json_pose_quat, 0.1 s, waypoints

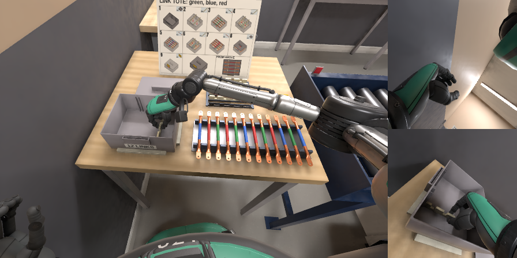R 478 37 23, 2 6 -100, 30 95 7, 0, tips 15 38 124, 17 57 125, 6 44 65, -9 41 58, -21 38 54. L 205 245 193, 65 -45 61, -16 -87 -46, 21, tips 15 -29 124, 21 -64 126, 4 -65 125, -12 -65 122, -28 -67 110. Base. Head -10 49. Camera 114 -13 482, 58 -11 -81, -17 -99 1
{"right": {"position": [0.478, 0.037, 0.023], "rotation": [0.005, 0.150, 0.988, 0.033], "gripper": 0.000, "thumb": [0.015, 0.038, 0.124], "index": [0.017, 0.057, 0.125], "middle": [0.006, 0.044, 0.065], "ring": [-0.009, 0.041, 0.058], "little": [-0.021, 0.038, 0.054]}, "left": {"position": [0.205, 0.245, 0.193], "rotation": [0.010, -0.358, 0.254, -0.898], "gripper": 0.021, "thumb": [0.015, -0.029, 0.124], "index": [0.021, -0.064, 0.126], "middle": [0.004, -0.065, 0.125], "ring": [-0.012, -0.065, 0.122], "little": [-0.028, -0.067, 0.110]}, "base": [0.000, 0.000, 0.000], "head": [-0.168, 0.850]}

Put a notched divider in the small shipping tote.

{"right": {"position": [0.478, 0.036, 0.022], "rotation": [0.006, 0.155, 0.987, 0.033], "gripper": 0.002, "thumb": [0.015, 0.035, 0.124], "index": [0.017, 0.059, 0.125], "ring": [-0.010, 0.040, 0.058], "little": [-0.021, 0.039, 0.054]}, "left": {"position": [0.204, 0.244, 0.193]}, "head": [-0.164, 0.845]}
